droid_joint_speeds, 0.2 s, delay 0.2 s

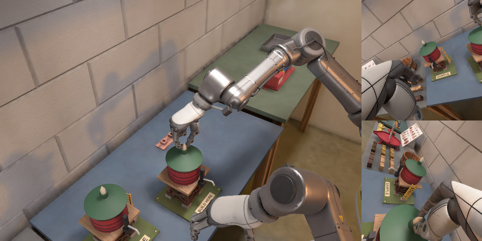R joints 124 46 -105 90 108 -43 35, 725 -12 267, 2 2 -100, 83 55 3, 1, tips 17 39 134, 18 63 135, 7 49 68, -11 47 60. L joints 88 85 -45 124 90 -92 61, 555 302 331, 0 0 -100, -100 0 0, 104, tips 9 10 133, 25 -112 135, 6 -113 135, -11 -113 131. Torso joints 515. Base. Camera 558 683 969, 19 -74 -64, -97 -24 -1

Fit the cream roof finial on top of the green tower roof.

[0.05, -0.02, -0.09, -0.01, 0.07, 0.07, -0.03, 1.00, 0.001, -0.004, 0.008, 0.000, 0.000, 0.000, 0.000, 0.000, 0.000, 0.000, 0.000, 0.000, 0.00, -0.01, 0.00, -0.01, 0.00, 0.00, -0.01, 0.00, 0.000, 0.000, 0.000, 0.000, 0.000, 0.000, 0.000, 0.000, 0.000, 0.000, 0.000, 0.000, -0.003, 0.000, 0.000, 0.00]
